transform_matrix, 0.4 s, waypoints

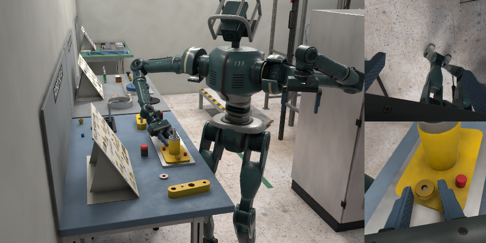R 311 -197 894, 22 80 -56, 96 -27 0, 36. L 311 390 1168, 0 0 -100, 34 -94 0, 110. Base. Camera 1668 674 1608, -81 -48 -35, -51 86 0
right matrix: 0.149 0.964 0.221 0.311 0.535 -0.266 0.802 -0.197 0.832 -0.001 -0.555 0.894; gripper: 0.036
left matrix: 0.941 0.339 0.000 0.311 0.339 -0.941 -0.004 0.390 -0.002 0.004 -1.000 1.168; gripper: 0.110
base: 0.000 0.000 0.000

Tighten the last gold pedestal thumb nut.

right matrix: 0.182 0.966 0.183 0.311 0.661 -0.258 0.704 -0.194 0.728 -0.007 -0.686 0.894
left matrix: 0.941 0.338 0.000 0.311 0.338 -0.941 -0.004 0.390 -0.002 0.004 -1.000 1.169
